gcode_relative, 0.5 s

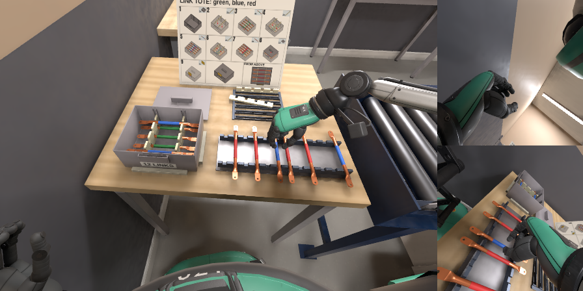R 396 -245 55, -1 0 -100, 23 97 0, 5, tips 15 32 125, 16 61 125, 6 44 75, -10 40 66, -21 39 60. L 205 245 193, 65 -45 61, -16 -87 -46, 21, tips 15 -29 124, 21 -64 126, 4 -65 125, -12 -65 122, -28 -67 110. Base. Head -10 49. Camera 114 -13 481, 58 -11 -81, -17 -99 1

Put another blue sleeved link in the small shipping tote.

T1 G91 G1 X0.1 Y0.2 Z-11.2 A0.0 B0.0 C0.0 S4.9
